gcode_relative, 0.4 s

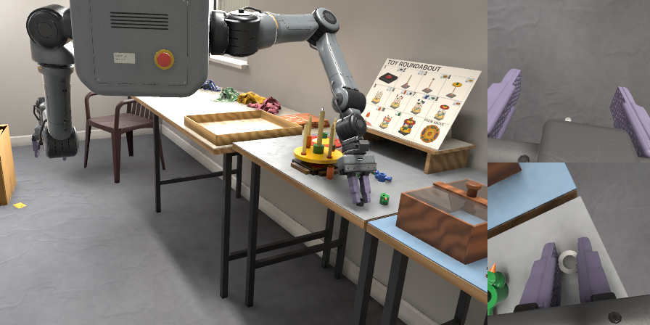R -95 -592 830, -53 -8 -85, -16 99 0, 21. L 479 454 754, 21 11 -97, 1 -99 -11, 94. Base. Camera -1173 -177 1300, 94 -7 -32, -6 -100 4

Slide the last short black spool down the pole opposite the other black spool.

T1 G91 G1 X52.6 Y17.1 Z49.0 A-0.1 B-0.1 C2.9 S1.2
